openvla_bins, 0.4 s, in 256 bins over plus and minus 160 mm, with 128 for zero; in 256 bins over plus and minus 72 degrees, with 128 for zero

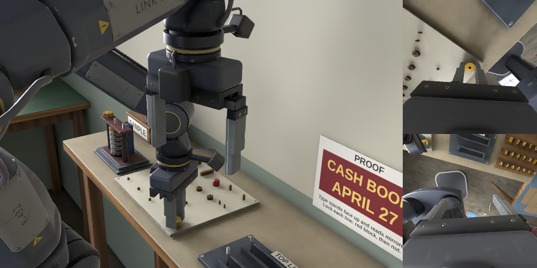R -10 20 616, -1 91 41, 78 26 -56, 110. L -53 169 975, -1 91 41, -44 36 -82, 23. Camera 567, 0 -91 -41

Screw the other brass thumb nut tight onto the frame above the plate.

128 128 128 128 128 128 255 118 107 139 128 113 122 1
